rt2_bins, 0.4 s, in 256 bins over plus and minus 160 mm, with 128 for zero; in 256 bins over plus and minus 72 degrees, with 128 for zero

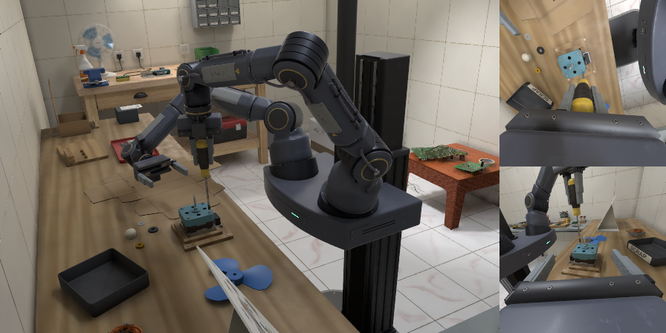R 469 -207 131, -26 96 -7, 97 26 0, 110. L 407 -29 235, 0 0 -100, -91 41 0, 29. Base. Camera 727 977 640, -38 -84 -38, -90 43 -5

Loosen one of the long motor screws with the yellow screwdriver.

0 128 128 128 128 128 128 0 126 129 128 128 128 37 254 128 128 128
